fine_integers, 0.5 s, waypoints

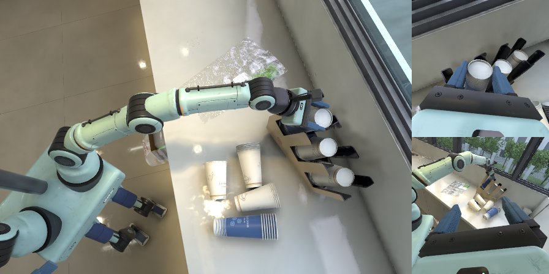R 265 -70 396, 23 96 -16, 89 -14 43, 94. L 582 622 283, 69 39 -61, 30 -92 -26, 56. Camera 545 213 1009, -27 25 -93, 84 53 -10
26548,-7029,39645,-12777,-15901,-15727,9400,58229,62180,28291,-25180,-2373,-11375,5596

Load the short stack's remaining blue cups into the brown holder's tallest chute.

26547,-7035,39649,-12784,-15903,-15730,9400,57529,62183,28636,-25141,-2064,-11892,5317
